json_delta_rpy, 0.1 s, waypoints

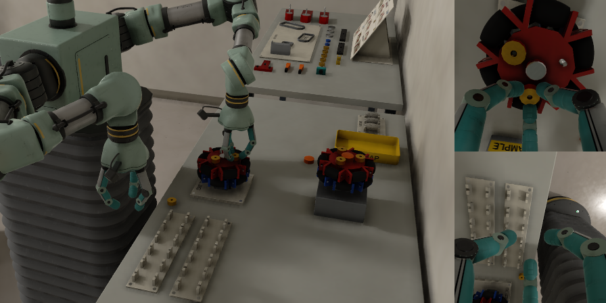R 342 -298 1020, 0 0 -100, -95 30 0, 39, tips 0 -27 147, 24 13 147, -24 14 146. L 449 100 936, -1 0 -100, -73 68 0, 19, tips 0 17 146, 15 -8 147, -16 -10 147. Base. Camera 804 -1087 1651, -26 83 -50, 95 32 2

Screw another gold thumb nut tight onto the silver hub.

{"right": {"position": {"x": 0.1, "y": 0.3, "z": 0.1}, "rotation": {"roll": -0.1, "pitch": 0.0, "yaw": 0.0}, "index": {"index_x": 0.3, "index_y": -0.4, "index_z": -0.9}, "middle": {"middle_x": 0.8, "middle_y": 0.5, "middle_z": -0.1}}, "left": {"position": {"x": 0.6, "y": -0.2, "z": 3.3}, "rotation": {"roll": 0.1, "pitch": 0.0, "yaw": 18.0}, "grip": 0.16, "thumb": {"thumb_x": 0.0, "thumb_y": 2.5, "thumb_z": -0.1}, "index": {"index_x": 2.0, "index_y": -1.5, "index_z": 0.0}, "middle": {"middle_x": -2.6, "middle_y": -1.6, "middle_z": 0.0}}, "base": {"forward": 0.1, "left": 0.2, "turn_left": -0.1}}
